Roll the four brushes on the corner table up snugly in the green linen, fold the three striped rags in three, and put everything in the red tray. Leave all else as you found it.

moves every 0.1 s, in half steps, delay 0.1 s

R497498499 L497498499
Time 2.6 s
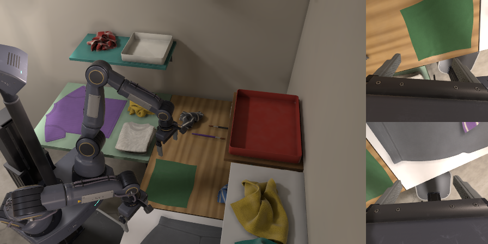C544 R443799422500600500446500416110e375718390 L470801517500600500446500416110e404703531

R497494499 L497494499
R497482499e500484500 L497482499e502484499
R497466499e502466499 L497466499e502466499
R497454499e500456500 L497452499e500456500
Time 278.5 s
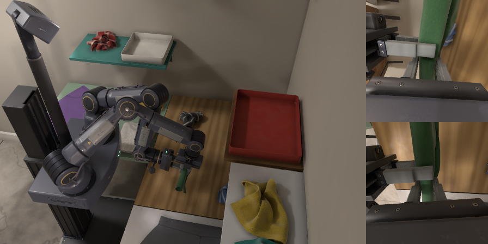C544 R489814490476597505595524480023e434722498 L495812497596521480480598504034e460726522

hold
L497498499500500500504
L496498500
L491498501500500500504
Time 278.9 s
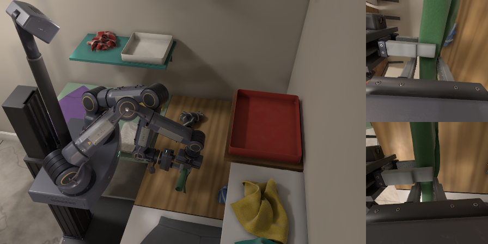C544 R489814490476597505595524480023e434722498 L495812497596520480480598504041e460726522

L488496503
L488496503
L483494510
L477494521500500500503
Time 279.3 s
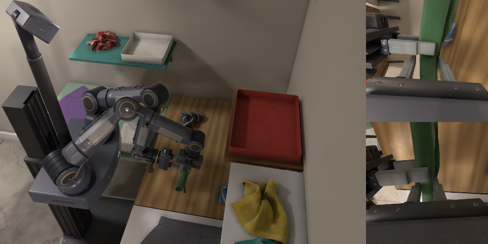C544 R489814490476597505595524480023e434722498 L493812498596521480480598504045e459726522

L473492528
L473492528e495496491
L473492528e492496486
L474492527
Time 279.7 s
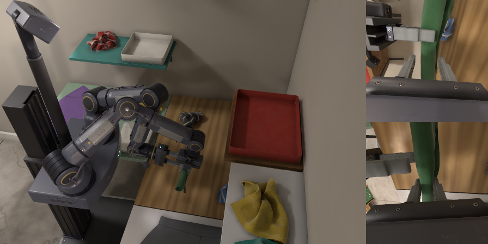C544 R489814490476597505595524480023e434722498 L488810504596521479480598504048e459726522

L482494520
hold
hold
hold
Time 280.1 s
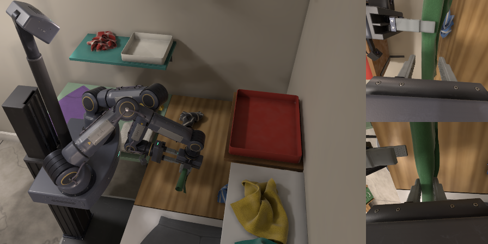C544 R489814490476597505595524480023e434722498 L485810507596521480480598504048e459726521

L497498499
hold
hold
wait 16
R491498470 L497500499500500504500e493490497
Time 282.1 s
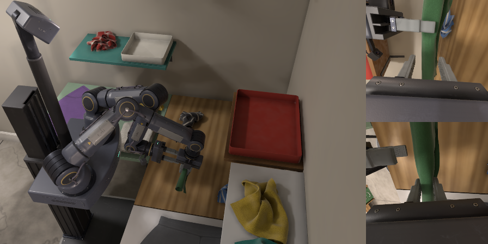C544 R489814490476597505595524480023e434722498 L485810507596521480480598504048e459726521

R484498442 L496500500502500508500e486482492
R478498422 L493500500502500508500e485478490
R476498414502500499497 L494502501502500508500e488480491
R473500413 L494502501501500509500e491480501
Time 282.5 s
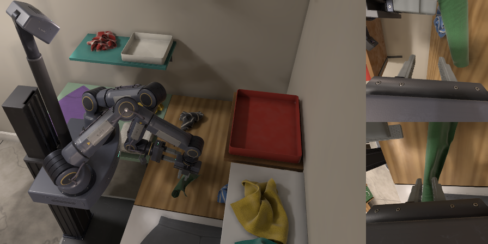C544 R487814480476597505595524480020e434719495 L484810507595525480476597505048e457723520

R474500415 L497502502502500511500
R468500421499500503500 L498502501504498519500
R464502428499500505497 L499502503506500525500
R458504439500500507497 L498500504506500525500
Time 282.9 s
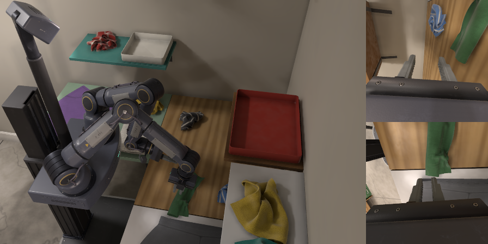C544 R481814462476597506595525480018e436715488 L484811508592534481467594507048e455717522

R473502467 L498500504504500514500
R491500489500500500497
hold
R498498501500500500497
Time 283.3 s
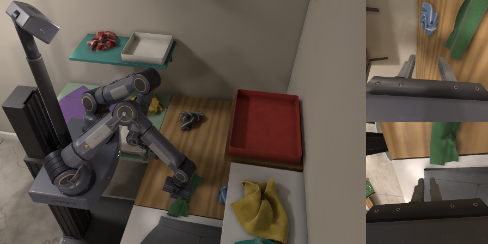C544 R476815454473596506594528480012e437714484 L484811508588545482456589509048e452710527

hold
R497498499500500500497
hold
R499500498499500498518 L497500499501500502493
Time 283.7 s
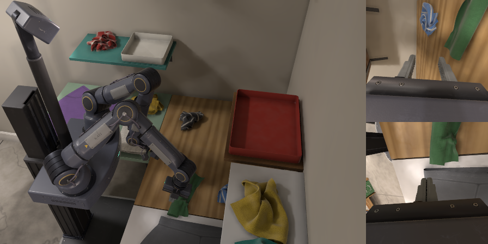C544 R476815454473596506594528480000e437714484 L484811508588545482456589509048e452710527

R492496486499506494500 L499502498502500511500
R484492470497512490524 L502504496504500521500
R479488457497514488500 L502506496507500526510
R475488452497514488530 L501508495508500528506
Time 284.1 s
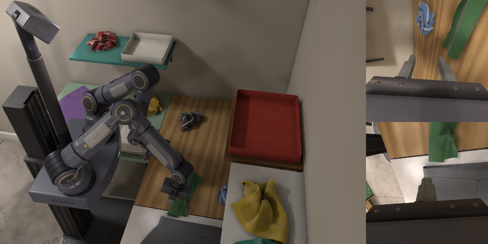C544 R475815451477597506594524475000e436712484 L484812508584552482450586511048e450706530

R476486449495516489500 L502510492506500529500
R476486453495516489507 L504510491506500529516
R477484455497518490500 L503512489506502529500
R476482456497522495503 L502514485507504531505
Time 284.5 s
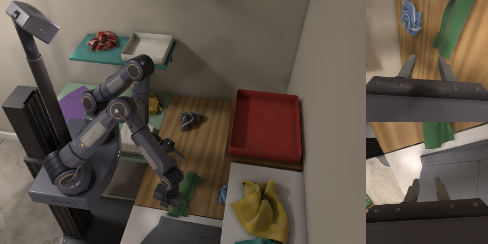C544 R470812440486599505592515464032e433706480 L485814506571569485433573515054e445698535

R477482458497524495500 L501518483507504531500
R478482460497522495500 L501520478507504531503e470490450
R476480461497522495500 L500524477510504532500e460498414
R477480462495522496500 L500524472509504530500e442510381
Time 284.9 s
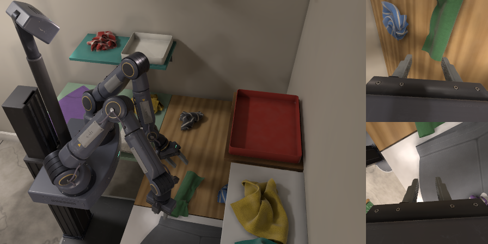C544 R466808431491599505586510449035e432702477 L486818503553584487419555520062e440695531

R487486478498516497500 L498512478504504519500e453514407
R493494492499506498503 L500502488500502507500e477508458
Le501502497
Le510500513
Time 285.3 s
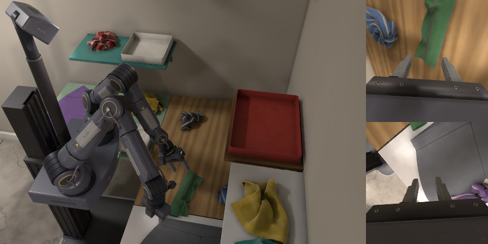C544 R463806426494600504580507440035e430700475 L486821498541591489413542524062e432696514

Le518498526
Le529498541
Le538500554
Le540504562
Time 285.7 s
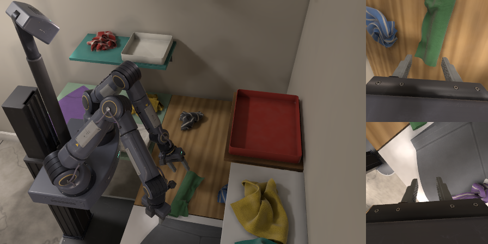C544 R463806426494600504580507440038e430700475 L486821498541591489412542524062e435696519

Le540508562
R498498501500500500503 L498500501500500500503e540512562
R493494492499506498500 L500506493502500508500e536520544
R489490481498516497500 L501516483504502519500e539530533
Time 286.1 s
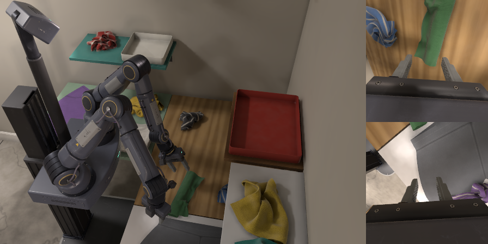C544 R463806426494600504580507440038e430700475 L486821498540591490412542524062e443697533

R484486474498522497500 L499524475506504525504e547542528
R483488473496522498503 L498530471507506524500e551552523
R483490475496522498500 L500536469507506524500e549560515
R484490477496524498500 L500538469506506522500
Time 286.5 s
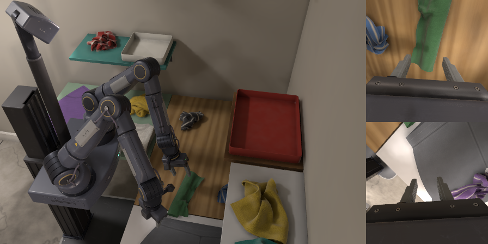C544 R460804421497600503571504430041e430699474 L487826494526596493408527527066e453705538

R485490479495524496500 L500536472506506522503
R487492482495524496500 L498532473506506522500
R490494487498518497500 L499522482505504516500
L498510492
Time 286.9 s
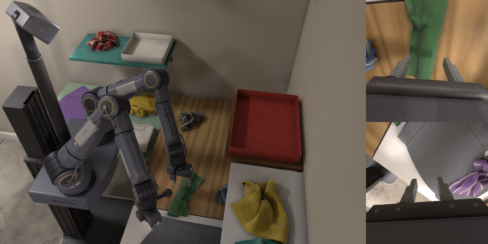C544 R458802417500600500558500418041e429698474 L487834487509600497406509532069e461719539

R497498499500502500500
L498498501500502500500
hold
L500498500500500500500
